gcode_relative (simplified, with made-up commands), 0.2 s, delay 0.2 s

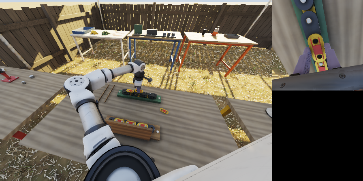R 743 -209 95, 0 -1 -100, -87 50 -1, 30. Base. Camera 248 -25 618, 67 -22 -71, -31 -95 0

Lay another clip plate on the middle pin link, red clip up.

G91 G1 X-0.3 Y-0.3 Z-8.4 A0.0 B0.0 C0.0 S20.1
